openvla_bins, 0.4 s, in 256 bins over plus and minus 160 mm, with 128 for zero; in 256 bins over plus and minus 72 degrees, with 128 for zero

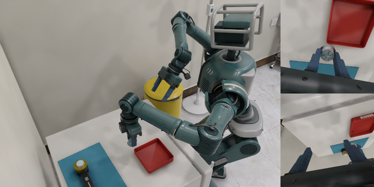R 89 3 1152, -48 82 30, 48 53 -69, 80. L -35 197 1033, 3 78 62, 43 55 -72, 31. Base. Camera 892, -3 -78 -62

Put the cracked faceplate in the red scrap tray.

128 128 128 128 128 128 185 186 140 123 128 128 128 54 128 128 128
